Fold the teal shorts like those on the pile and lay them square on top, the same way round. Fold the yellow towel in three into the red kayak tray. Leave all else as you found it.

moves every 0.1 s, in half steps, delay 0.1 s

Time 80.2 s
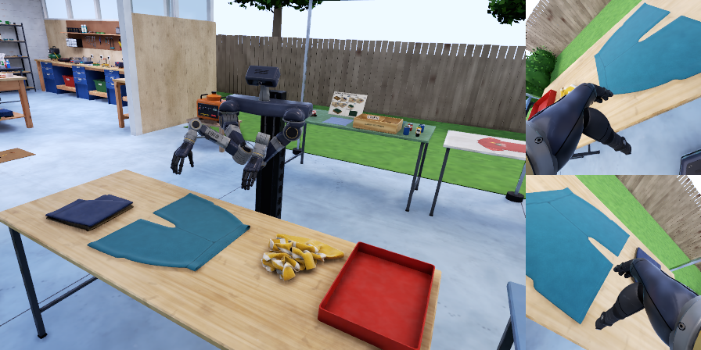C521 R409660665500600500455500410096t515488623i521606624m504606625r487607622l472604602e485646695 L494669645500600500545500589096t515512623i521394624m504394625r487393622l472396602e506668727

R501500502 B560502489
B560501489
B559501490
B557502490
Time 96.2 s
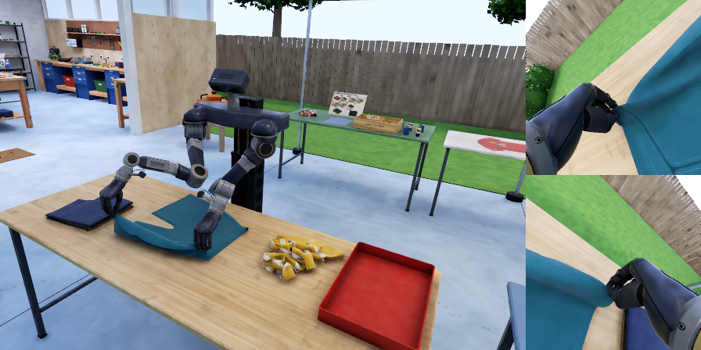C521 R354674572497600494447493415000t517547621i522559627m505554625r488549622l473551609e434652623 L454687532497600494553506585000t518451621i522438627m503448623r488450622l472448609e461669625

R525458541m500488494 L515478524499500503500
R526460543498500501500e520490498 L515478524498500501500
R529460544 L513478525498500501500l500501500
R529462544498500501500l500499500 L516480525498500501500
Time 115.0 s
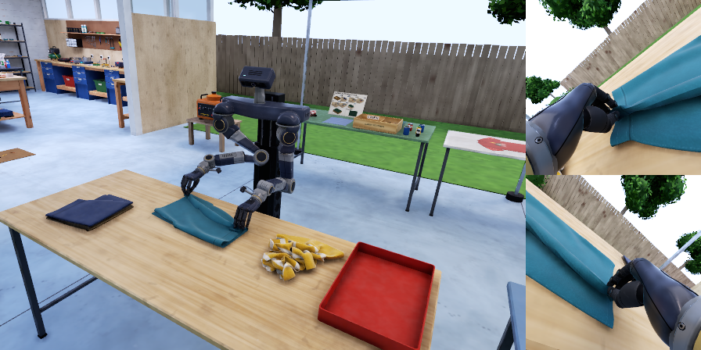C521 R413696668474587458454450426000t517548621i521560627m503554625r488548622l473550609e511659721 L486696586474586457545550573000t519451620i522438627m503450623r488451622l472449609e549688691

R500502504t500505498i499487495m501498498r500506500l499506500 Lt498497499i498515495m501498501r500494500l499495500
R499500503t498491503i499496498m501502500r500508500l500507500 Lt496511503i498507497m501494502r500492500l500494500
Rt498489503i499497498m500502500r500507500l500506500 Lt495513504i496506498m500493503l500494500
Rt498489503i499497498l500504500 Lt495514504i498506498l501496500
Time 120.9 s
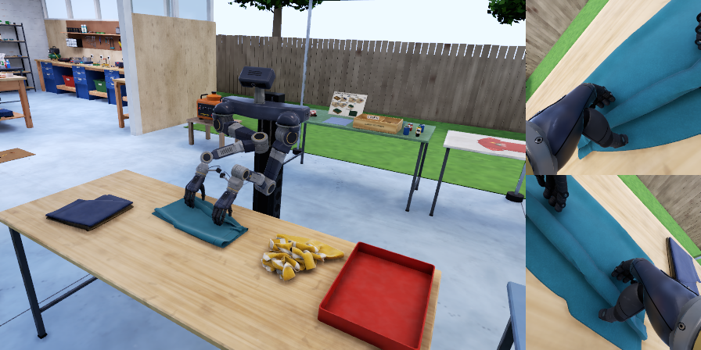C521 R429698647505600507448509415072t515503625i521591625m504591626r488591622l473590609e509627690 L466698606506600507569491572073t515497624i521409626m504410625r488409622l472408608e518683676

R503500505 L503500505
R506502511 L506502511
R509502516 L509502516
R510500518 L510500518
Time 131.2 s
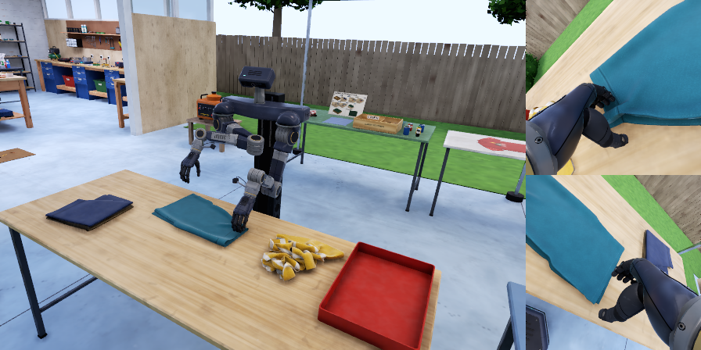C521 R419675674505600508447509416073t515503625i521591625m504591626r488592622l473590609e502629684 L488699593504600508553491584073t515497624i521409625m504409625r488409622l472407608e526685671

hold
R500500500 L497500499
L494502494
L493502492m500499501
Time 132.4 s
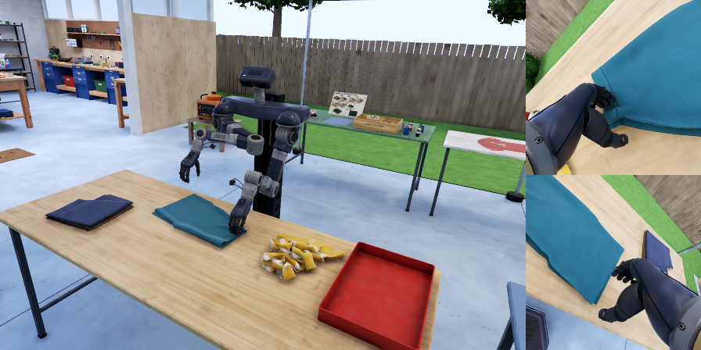C521 R419675674505600507447509416073t515503625i521591625m504591626r488592622l473590609e502628684 L485699589505600507552491585072t515497624i521410626m504410625r488409622l472407608e523683668

hold
hold
hold
L501468502502504499500
L505436504503508501500t500499500i500500501m500498500r500501500l500501500
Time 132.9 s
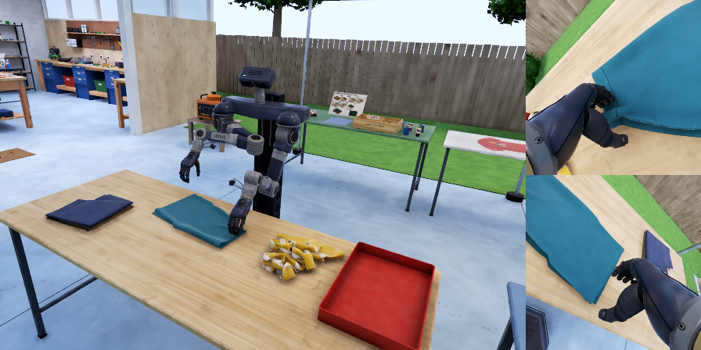C521 R419675674505600507447509416073t515503625i521591625m504591626r488592622l473590609e502628684 L485699588505600507552492585073t515497624i521409625m504409625r488409622l472407608e523683668

L518432520499518503500i500502501m500501500
L536444540496530502500t500498500m500503499r500502500
L551456556496534502500t500496500i500503500m500500499l500502501
L562462564497534504500t500488500i500506500m500502500r500502500l500501501
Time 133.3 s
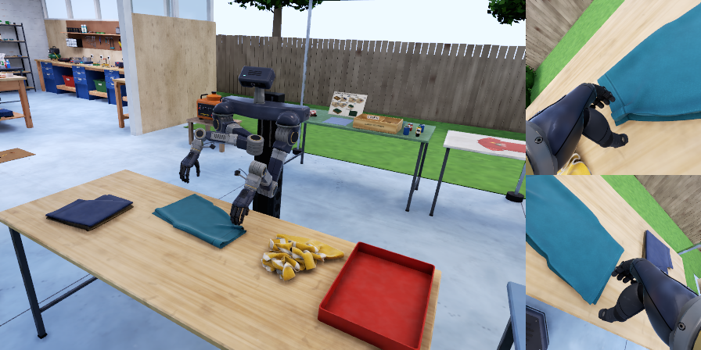C521 R419675674505600507447509416073t515503625i521591625m504591626r488592622l473590609e502628684 L489686592505600506564493577072t515496624i521410626m504409626r488410622l472409608e521682664

L563468561497534504500t500496500i500501500
L557474553499534503500t500491500i500504500m500505500r500502500l500501500
L542482539501526502500t500505500i500499500m500503500
L526486522500518500500e512500489
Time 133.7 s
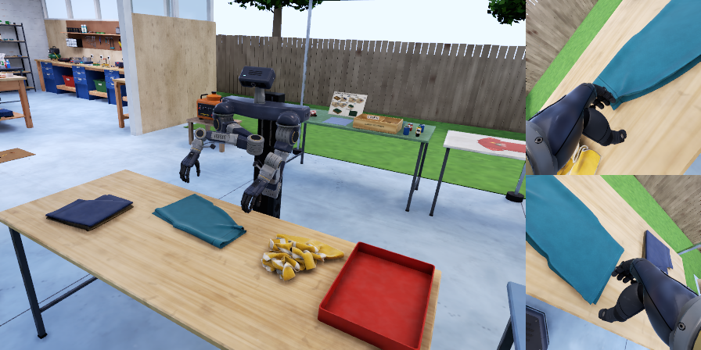C521 R419675674505600507447509416073t515503625i521591625m504591626r488592622l473590609e502628684 L502679605503600502581496558061t515488624i521414626m504411625r488412622l472410609e527684666

L520488516500516500500e538504482
L520488516500514500500e565506478
L524490519500514500500t500498500r500501500l500501500e581504481
L526490522501518502500t500493500i500503500m500502500e583498484
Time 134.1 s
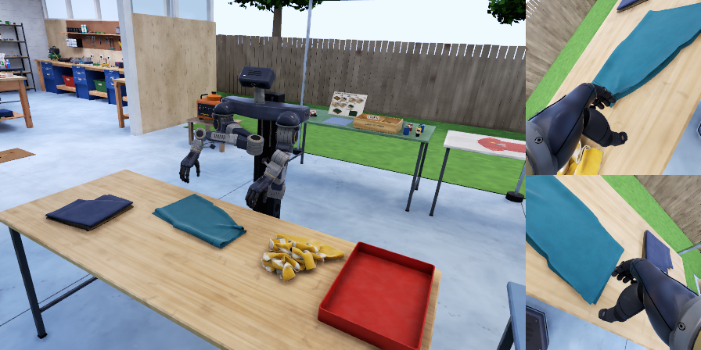C521 R419675674505600507447509416073t515503625i521591625m504591626r488592622l473590609e502628684 L507676608503600501588497547065t515493624i521413626m504413625r488413622l472410609e535685663

L527490524501520502500t500499500i500501500m500501500e582494487
L530488525501522502500t500501500i500502500m500502500r500501500l500501500e578490489
L538486527501526502500e583484489
L544484531501530502500t499500500m500502500r500502500l500502500e589480492
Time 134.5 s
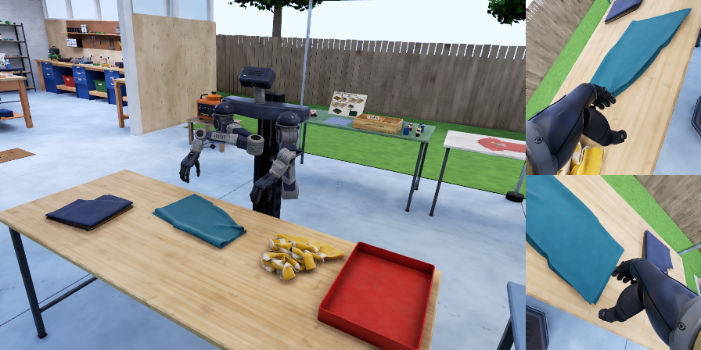C521 R419675674505600507447509416073t515503625i521591625m504591626r488592622l473590609e502628684 L513674613502600501594498533061t515490624i521415626m504414625r488413622l472412609e553684660

L547486531501532502500t500495500i500501500m500501500e586476498
L548488529500534500500t500498500i500502500m500502500r500502500l500502500e579472502
L546490525498534501500t500495500i500503500e572472506
L542492523499534503500t500501500i500501500e564472508
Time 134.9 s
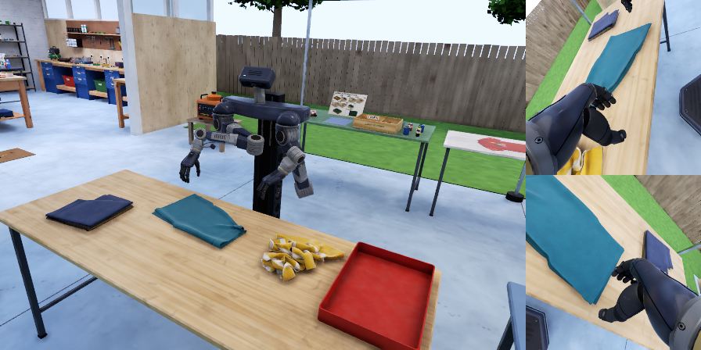C521 R419675674505600507447509416073t515503625i521591625m504591626r488592622l473590609e502628684 L523672620502600500600498510057t515488624i521416626m504416625r488415622l472414609e571679660

L527496515501522502500e540482506
L510498506
hold
hold
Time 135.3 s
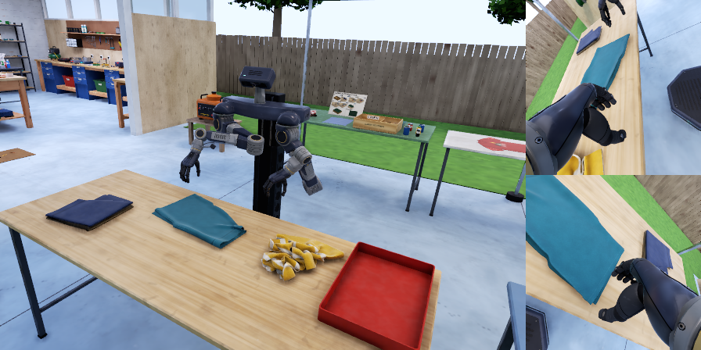C521 R419675674505600507447509416073t515503625i521591625m504591626r488592622l473590609e502628684 L529671622500600500600500493057t515489624i521417626m504417625r488416622l472415609e580675662

hold
hold
B503500500
B512500500
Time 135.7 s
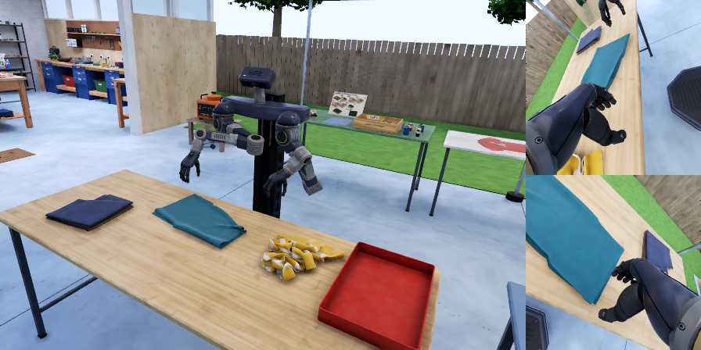C521 R419675674505600507447509416073t515503625i521591625m504591626r488592622l473590609e502628684 L529671622500600500600500493057t515489624i521417626m504417625r488416622l472415609e580675661

B526500500
B538500500
B546500500
B549500500
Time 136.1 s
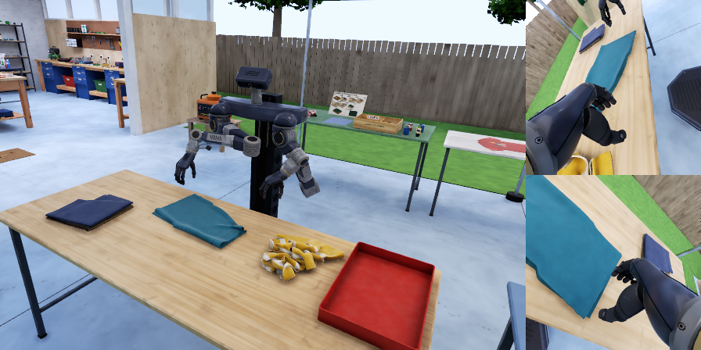C521 R412675664504600507447508416073t515503625i521591625m504591626r488592622l473590609e497628675 L523671612500600500600500493057t515489624i521417626m504417625r488416622l472415609e575675653

B546500500
B539500499
R503496510 B527500499
B513500500
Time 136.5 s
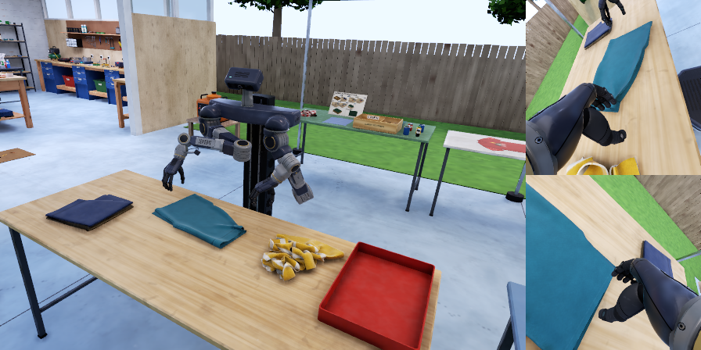C521 R402675647505600508447509416073t515503625i521591625m504591626r488592622l473590609e486628658 L512671595501600500600499493057t515489624i521417626m504417625r488416622l472415609e565675636

hold
hold
hold
hold
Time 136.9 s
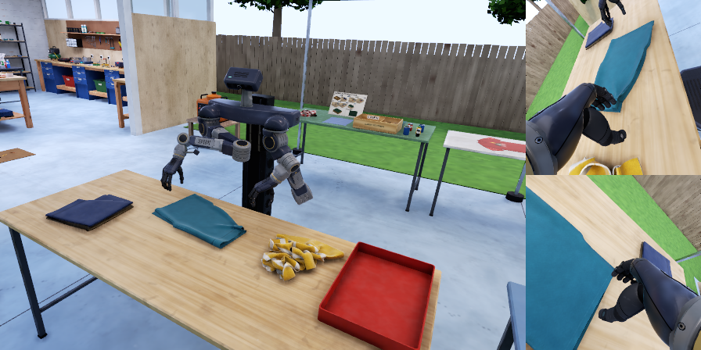C521 R402674646504600507447508416073t515503625i521591625m504591626r488592622l473590609e485628656 L512670595500600500600500493057t515489624i521417626m504417625r488416622l472415609e563675633

hold
L498500501
hold
hold
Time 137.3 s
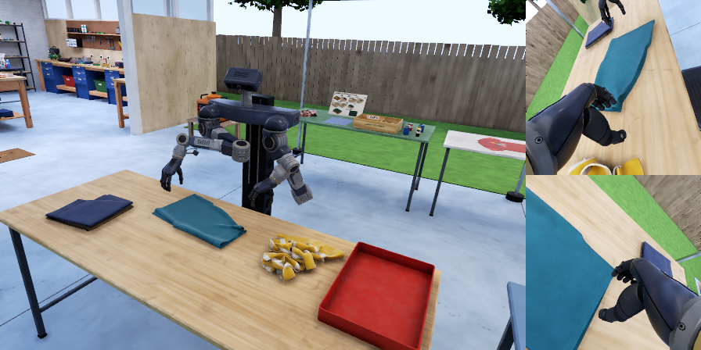C521 R401675645505600508447509416073t515503625i521591625m504591626r488592622l473590609e484628655 L511671594501600500600500493057t515489624i521417626m504417625r488416622l472415609e563675633

hold
R526500488500486500500i500499500m500499500r500499500
R555500475498472501500t500503500i500498500r500498500l499501500
R565500469497466499500t500501500m500498500
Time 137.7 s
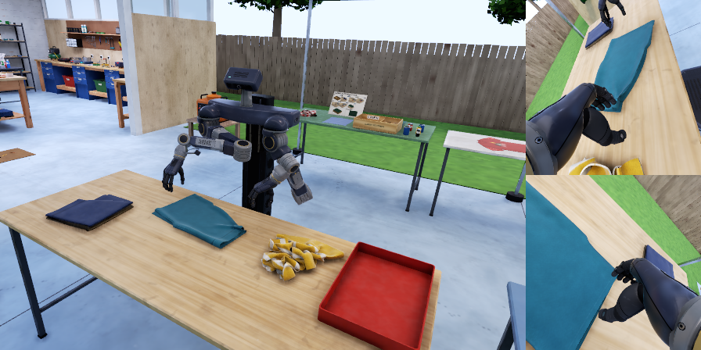C521 R405675644504600508453509412072t515503625i521590625m504591626r488591622l473590609e486629657 L511671594500600500600500493057t515489624i521417626m504417625r488416622l472415609e563675633

R564500467497466499500t500507500i500496500r500498500e536496537
R560500465497466499500t500501500i500499500e533494535
R559500463497466499500t500505500i500497500m500498500r500498500l500499500e527498533
R560500460497466499500t500498500i499500500e524500530
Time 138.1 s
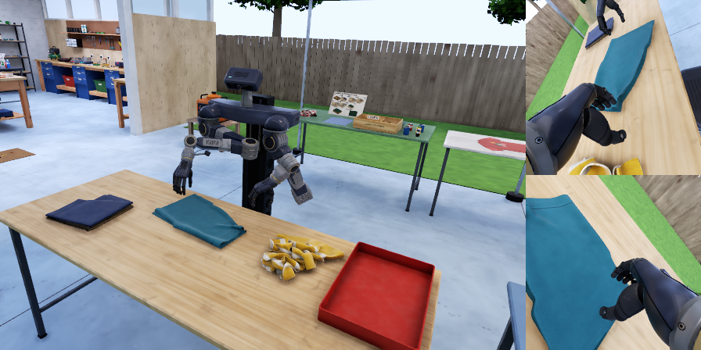C521 R419675636502600507477507403066t515507625i521588625m504589626r488589622l472591609e495628666 L512671594500600500600500493057t515489624i521417626m504417625r488416622l472415609e563675633

R559500458497466499500t500499500i500499500m501500500e522502527
R559500458496466500500m500499500e514498522
R558500457496466500500r500499500l500499500
R557500455497466499500t500505500i500497500m500498500
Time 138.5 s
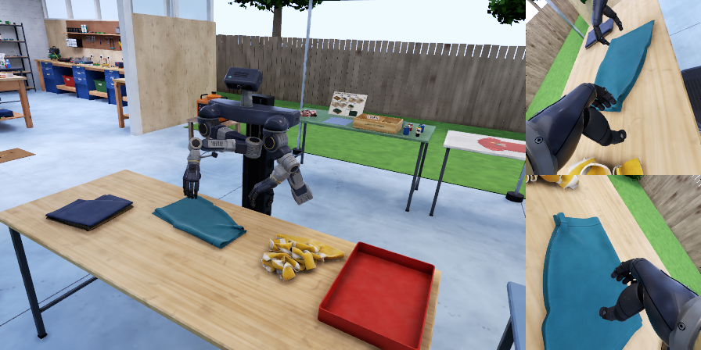C521 R433675626500600505504505400065t515507625i521587625m504588626r488588622l472590609e499629672 L512671594500600500600500493057t515489624i521417626m504417625r488416622l472415609e563675633

R557502455498466501500t500502500i500498500m500498500r500498500l500498500
R559502454498468501500t500506500i500496500m500498500e505500509
R560502451497468499500t500500499i500499500m500498500r500498500l500499500e504494503
R560504444499470498500t500504500i500497500e496496493
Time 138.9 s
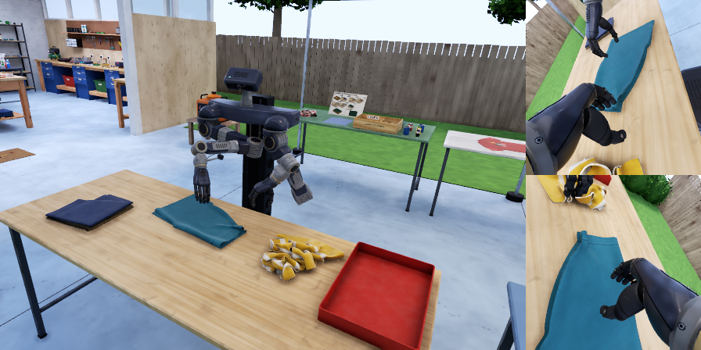C521 R446676615499600504529504404058t515511625i521583625m504585626r488586622l472587609e501629675 L512671594500600500600500493057t515489624i521417626m504417625r488416622l472415609e563675633

R560506435500470500500t500499500i500499500r500498500l500499500e492498486
R559510429500470500500i500501500m500499500e486502478
R559514424499470498500t500499500i500499500r500498500l500498500e479502470
R558518423497470499500i500499500m500498500e475504466
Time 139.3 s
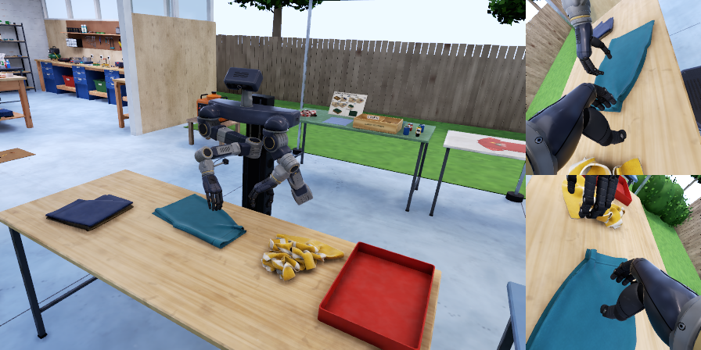C521 R460678600498600504551505414057t515511625i521583625m504584626r488584622l472586609e499629672 L512671594500600500600500493057t515489624i521417626m504417625r488416622l472415609e563675633

R554522424497470499500i500499500m500499500r500498500l500498500e470504462
R550524429500470500500t500506500i500498500m500498500e466500459
R545526432498472501500t500502500m500497500r500498500l500498500
R539530442497472499500t500507500i500496500
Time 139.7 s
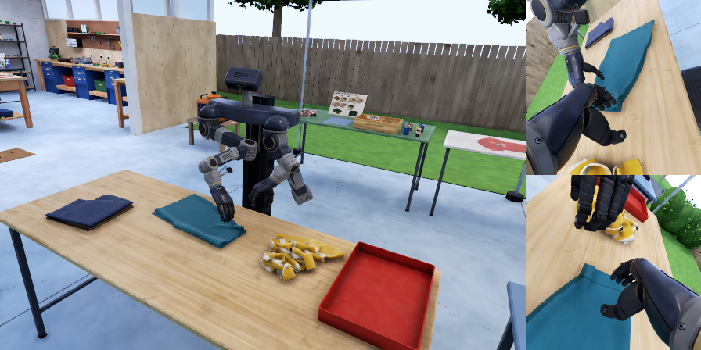C521 R472683583496600504569506428053t515514625i521581625m504582626r488582622l472584609e493629664 L512671594500600500600500493057t515489624i521417626m504417625r488416622l472415609e563675633

R531538453499472498500t500499500i500499500
R524556464499478498500
R516570475497486499500i500501500
R508546489497494499500t500499500
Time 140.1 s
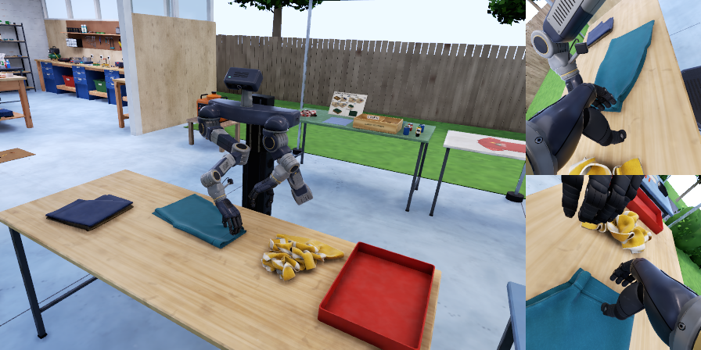C521 R479694573496600504582505442050t515514625i521579625m504580626r488581622l472583609e483632655 L512671594500600500600500493057t515489624i521417626m504417625r488416622l472415609e563675633

R502516499
hold
R497498504
R496500502
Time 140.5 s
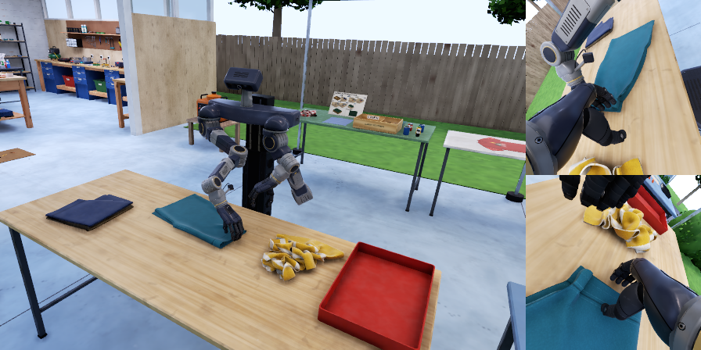C521 R480698572496600503582505444051t515514625i521579625m504580626r488581622l472583609e480635654 L512671594500600500600500493057t515489624i521417626m504417625r488416622l472415609e563675633

R498508501
R499516503
R497514504
R497508504
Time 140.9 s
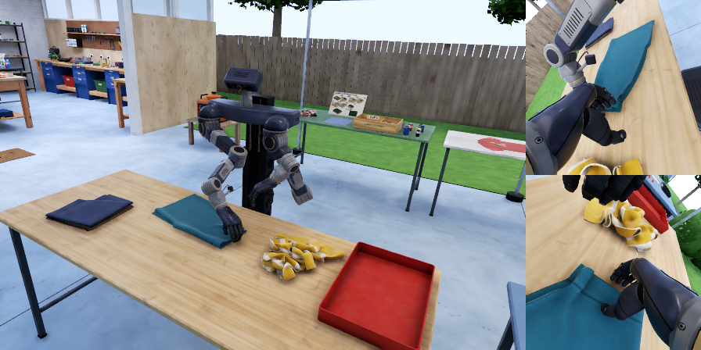C521 R479700572496600503582505444051t515514625i521579625m504580626r488581622l472583609e480636654 L512671594500600500600500493057t515489624i521417626m504417625r488416622l472415609e563675633

R499506503
R499508503
hold
R497506504
hold
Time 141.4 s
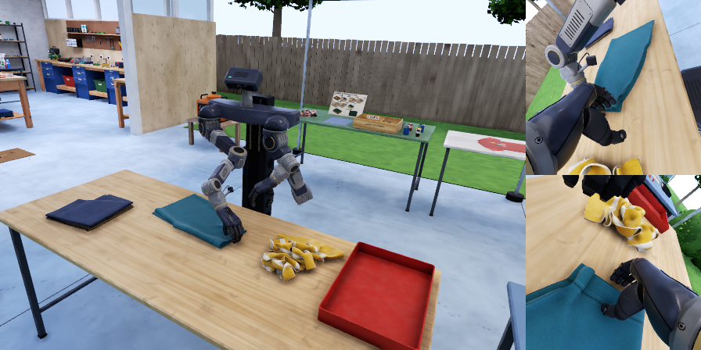C521 R479701571496600503582505443051t515514624i521579625m504580626r488581622l472583609e479637654 L512671594500600500600500493057t515489624i521417626m504417625r488416622l472415609e563675633

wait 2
R497504504498500496500
R497504504497500495500m500500499
R498506505497500495500
R498506505t499500500
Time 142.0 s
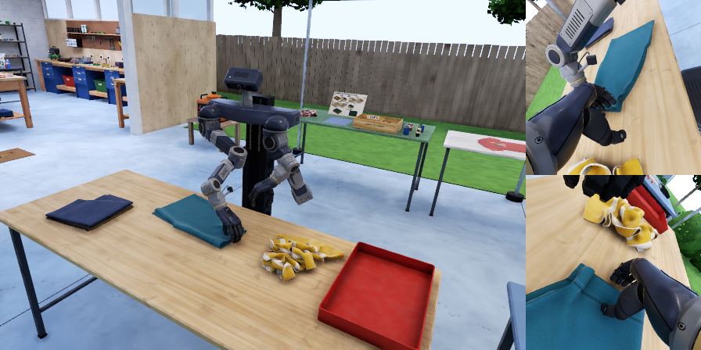C521 R479701571498600502582503443051t515514624i521579625m504580625r488581622l472583609e479637654 L512671594500600500600500493057t515489624i521417626m504417625r488416622l472415609e563675633

Rt500503500i500498500r500493500l500494500
R494506506499498498500t501511499i500494500m500497500
R492506507t500505500i500496500m500496501r500496499l500497500
R493506508499500498500t500503500m500496501
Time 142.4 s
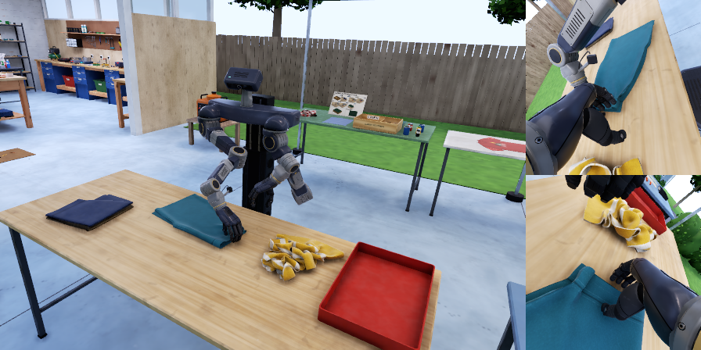C521 R479700572499600501583502444048t515516624i521577625m504579625r488576622l472578609e479637654 L512671594500600500600500493057t515489624i521417626m504417625r488416622l472415609e563675633

R495506507t500506499i500497499m500499500r500497500l500496500
R495506507t500502500i500498500m500497500r500498500l500498500
R494506506t500503500i500496500m500495500r500497500l500496500
R495506507t500502501
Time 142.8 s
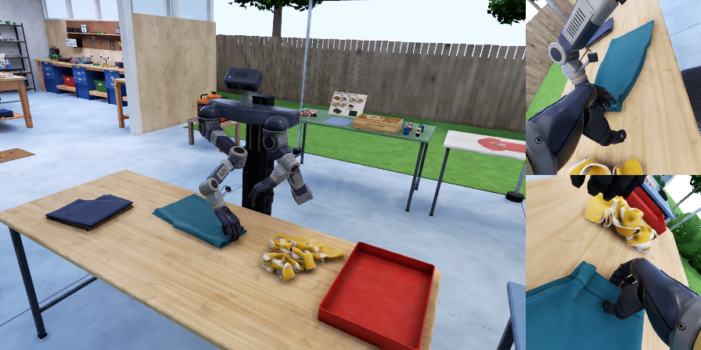C521 R478700573499600501583501444038t515521624i521573625m504576625r488573622l472575609e480637655 L512671594500600500600500493057t515489624i521417626m504417625r488416622l472415609e563675633

R493506508t500503501i500496500m500495500r500496500l500496500
R493506508i500497500
R493506508t500503500i500496500m500495500r500495500l501496500
R493506508i500498500m500499500r500495500l501495500
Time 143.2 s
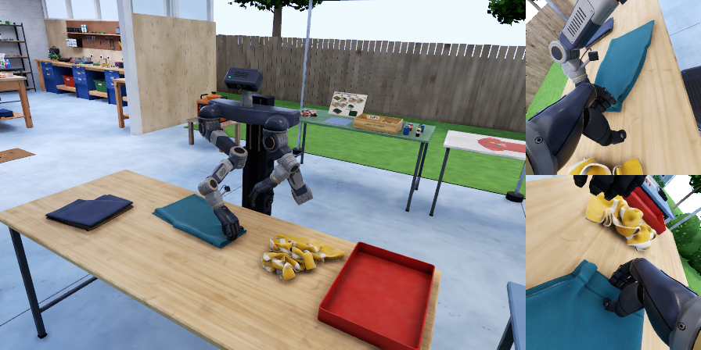C521 R477700573499600501583501444029t515525624i521569625m504570625r488570621l472571609e480637655 L512671594500600500600500493057t515489624i521417626m504417625r488416622l472415609e563675633

R493506508t501511498i500493499m500496499r500495500l500495500
R493506508t502520494i500489497m500494498r500496500l500496500
R495504507t502522492i500487496m500493497r500497500l500497500
R497504506t502518493i499490497m500493498r500497500l500497500
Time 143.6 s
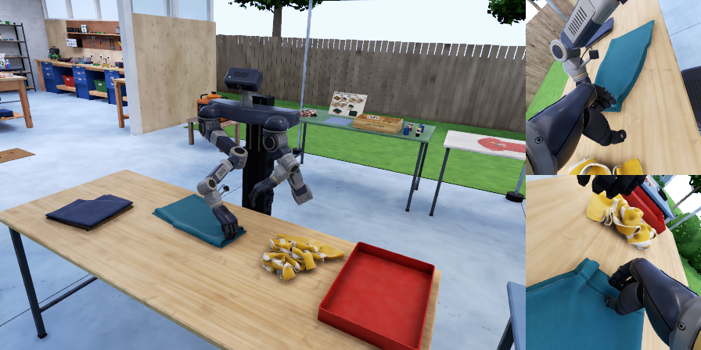C521 R475701574499600501583501444015t516535622i521563624m504565625r488564622l472566609e480638655 L512671594500600500600500493057t515489624i521417626m504417625r488416622l472415609e563675633

R495504507t501511496i499492498r500497500l500497500
R495504507r500497500
R495506507t502510496i500491497m500496499r500497500l500498500
R493506508t502511496i500490497m500495499r500497500l500497500
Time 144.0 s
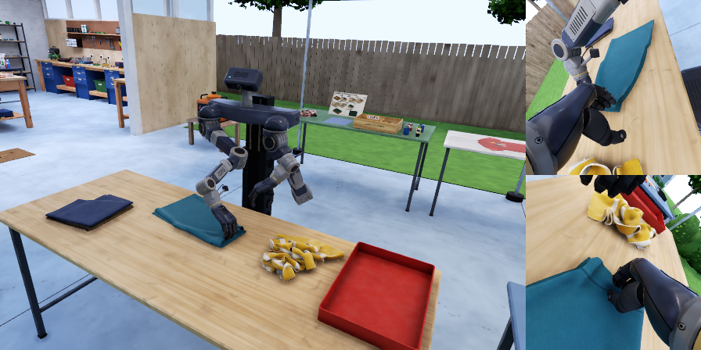C521 R475701575499600500583501444002t516543620i520560624m504561623r488561622l472562609e480638656 L512671594500600500600500493057t515489624i521417626m504417625r488416622l472415609e563675633

R491506509
R493506508t502512496r500498500
R493506508i500489497m501495499r500498500l500499500
Rt502513495r500498500l500499500
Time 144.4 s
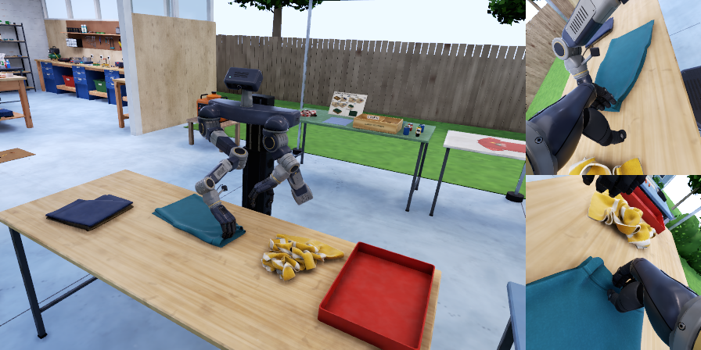C521 R474700575500600500583500444002t516543620i521560624m504560624r488559622l472559609e480638656 L512671594500600500600500493057t515489624i521417626m504417625r488416622l472415609e563675633

Ri499487496m500494498r500498500l500498500
Rr500498500
Rt501514494m500494498
Ri500487496m501494498r500498500
Rl500499500
Rm500493498
Rt501515494
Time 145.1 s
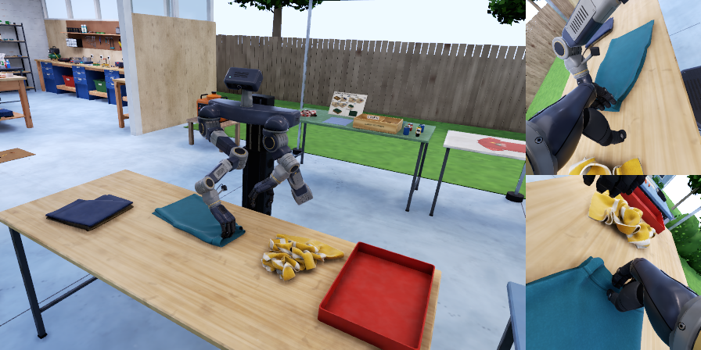C521 R473700576500600500583500444002t516543621i521560625m504559625r488555622l472557609e480638656 L512671594500600500600500493057t515489624i521417626m504417625r488416622l472415609e563675633

Ri499486495r500499499l500499500
Rt501516493m501493497r500498500
R497500506r500498500
R493488508l500499500
R490476510500500500500
R488468511499500498500
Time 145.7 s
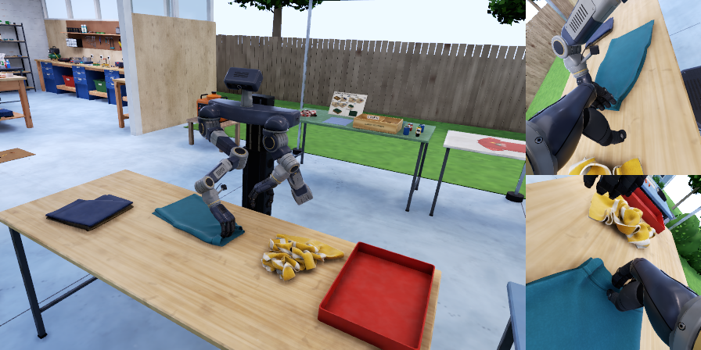C521 R473699576499600501583501444001t516543621i521559625m504558625r488554622l472556609e481638656 L512671594500600500600500493057t515489624i521417626m504417625r488416622l472415609e563675633

R488466511498500496500i499486495
R486468512498500496500
R484470513498500496500m500493497
R484470513498500496500t502517493
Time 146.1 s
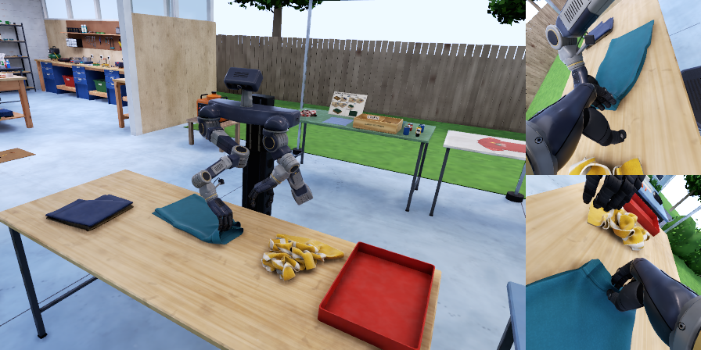C521 R470693578501600499583498444001t516543621i521559625m504558625r488554622l472555609e482636656 L512671594500600500600500493057t515489624i521417626m504417625r488416622l472415609e563675633

R484470513498500496500e503484496
R483472514498500496500e503484496
R483472514i499485495m501493497r500499500l500499500e501488497
R481472515499500498500e501488497
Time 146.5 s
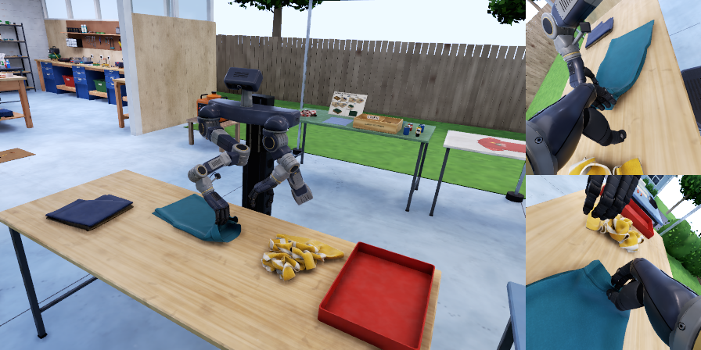C521 R466686580504600497582495444000t516543622i522559625m504558625r488554622l472555609e483633656 L512671594500600500600500493057t515489624i521417626m504417625r488416622l472415609e563675633

R484480513499500498500t501517492m500492497
R492490507499500498500t501518492r500499499
R499496503i498485494l500499500
Rr500499500
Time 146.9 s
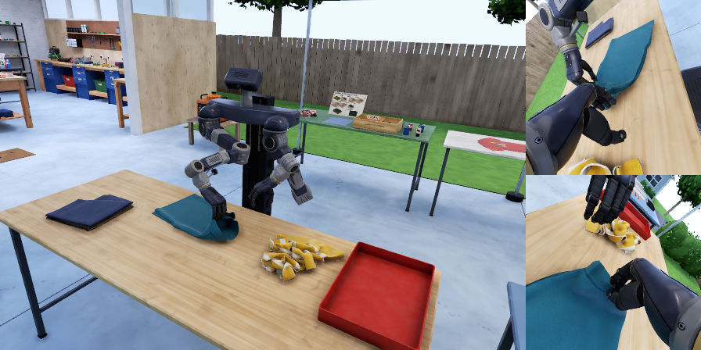C521 R464682582505600497582494444000t517543622i522558626m503556625r488553622l472554609e483631655 L512671594500600500600500493057t515489624i521417626m504417625r488416622l472415609e563675633

Rr500499500
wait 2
Re496514502
Re490540508
Re480560509
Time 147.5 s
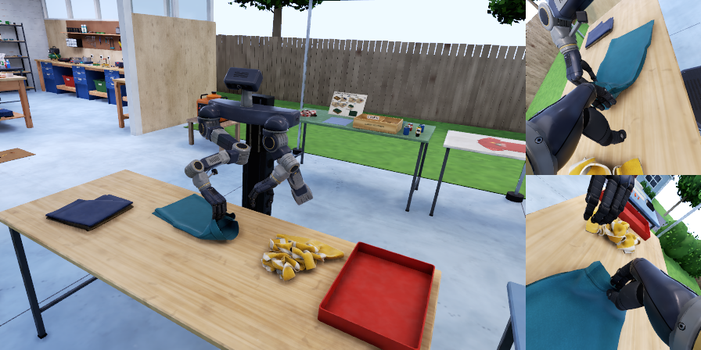C521 R464682582505600497582494444000t516543622i521559626m503556625r488552621l472553609e483633656 L512671594500600500600500493057t515489624i521417626m504417625r488416622l472415609e563675633

Re474564510
Re469562510
Re465558508
Re461554508
